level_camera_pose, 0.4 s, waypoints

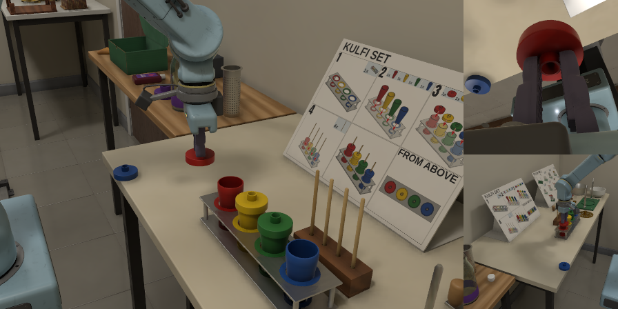R -56 356 768, 1 100 0, 20 0 -98, 15. Camera 496, 0 44 90, 100 -1 0
R486589442501600500520500402015

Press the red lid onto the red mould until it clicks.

R499590431501600500520500402010
